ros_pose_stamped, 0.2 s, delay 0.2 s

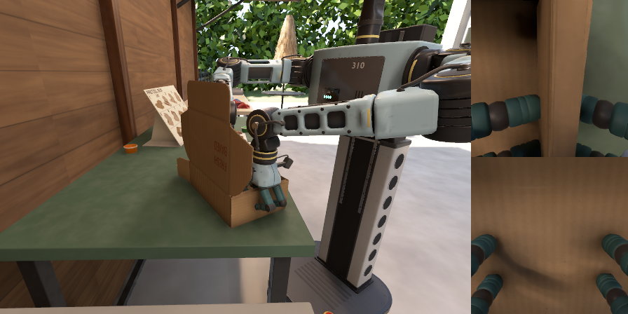R 467 -116 796, 0 0 -100, -1 100 0, 81, tips 19 -49 131, 19 49 131, -19 48 131, -19 -49 131. L 455 57 799, 1 -1 -100, -1 100 -1, 8, tips 19 14 106, 19 -11 102, -19 -11 102, -19 13 103. Base. Camera 760 441 1122, -48 -80 -35, -86 51 1
right_pose: {position: {x: 0.4672, y: -0.1156, z: 0.7964}, orientation: {x: -0.006, y: 1.000, z: -0.001, w: 0.002}}
right_gripper: {position: 0.0814}
right_thumb: {thumb_x: 0.0190, thumb_y: -0.0489, thumb_z: 0.1312}
right_index: {index_x: 0.0186, index_y: 0.0487, index_z: 0.1308}
right_middle: {middle_x: -0.0186, middle_y: 0.0484, middle_z: 0.1311}
right_ring: {ring_x: -0.0186, ring_y: -0.0488, ring_z: 0.1312}
left_pose: {position: {x: 0.4552, y: 0.0573, z: 0.7993}, orientation: {x: -0.007, y: 1.000, z: -0.003, w: 0.005}}
left_gripper: {position: 0.0085}
left_thumb: {thumb_x: 0.0186, thumb_y: 0.0139, thumb_z: 0.1061}
left_index: {index_x: 0.0186, index_y: -0.0108, index_z: 0.1021}
left_middle: {middle_x: -0.0186, middle_y: -0.0108, middle_z: 0.1021}
left_ring: {ring_x: -0.0186, ring_y: 0.0132, ring_z: 0.1030}
base: {forward: 0.0000, left: 0.0000, turn_left: 0.000}

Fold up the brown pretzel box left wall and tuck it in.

right_pose: {position: {x: 0.4669, y: -0.1161, z: 0.7884}, orientation: {x: -0.006, y: 1.000, z: 0.000, w: -0.004}}
right_gripper: {position: 0.0812}
right_thumb: {thumb_x: 0.0179, thumb_y: -0.0489, thumb_z: 0.1313}
right_index: {index_x: 0.0186, index_y: 0.0491, index_z: 0.1314}
right_middle: {middle_x: -0.0186, middle_y: 0.0494, middle_z: 0.1318}
right_ring: {ring_x: -0.0186, ring_y: -0.0489, ring_z: 0.1312}
left_pose: {position: {x: 0.4573, y: 0.0563, z: 0.7811}, orientation: {x: -0.005, y: 1.000, z: -0.003, w: 0.001}}
left_gripper: {position: 0.0090}
left_thumb: {thumb_x: 0.0186, thumb_y: 0.0149, thumb_z: 0.1051}
left_index: {index_x: 0.0186, index_y: -0.0117, index_z: 0.1041}
left_middle: {middle_x: -0.0186, middle_y: -0.0108, middle_z: 0.1041}
left_ring: {ring_x: -0.0186, ring_y: 0.0111, ring_z: 0.1039}
base: {forward: 0.0001, left: 0.0000, turn_left: 0.000}
